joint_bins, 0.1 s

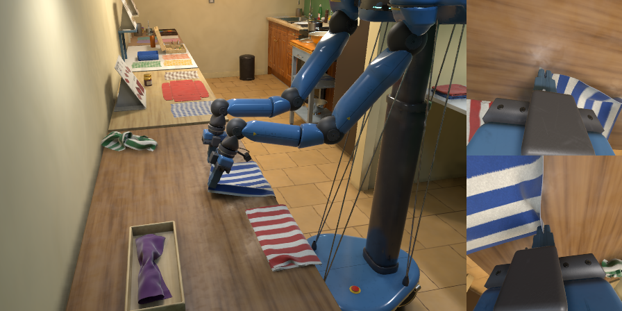R joints -9 31 66 -2 -85 -81, 660 -128 847, 21 0 -98, 98 0 21, 2. L joints -13 29 69 -6 -74 14, 686 95 857, 42 0 -91, 0 -100 0, 3. Torso joints 688. Base. Camera 847 1320 1540, -17 -89 -42, -98 20 -2

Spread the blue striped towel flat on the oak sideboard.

128 128 128 128 128 128 1 128 128 128 128 128 128 0 128 140 128 128
